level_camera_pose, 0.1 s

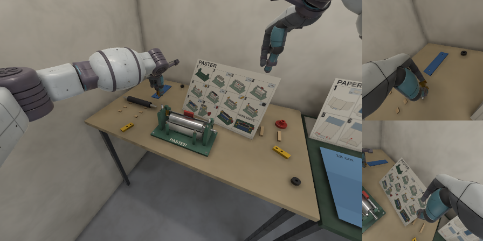R 287 188 508, 0 100 0, 14 1 99, 15, tips 21 33 153, 23 83 155, 9 54 93. L -129 447 771, 12 99 10, 59 1 -81, 8, tips 21 -37 153, 24 -77 155, 9 -54 80. Base. Head 8 41. Camera 1355, 0 66 75, 100 0 0
R572547377500600500514501599015t500500500i500500500m500500500 L468612443512599510559501419008t500500500i500500500m500500500 B500500500 E500500

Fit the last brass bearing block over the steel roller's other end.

Ri500499499 L476609434509599506529503404000t502482495i503518494m500499499
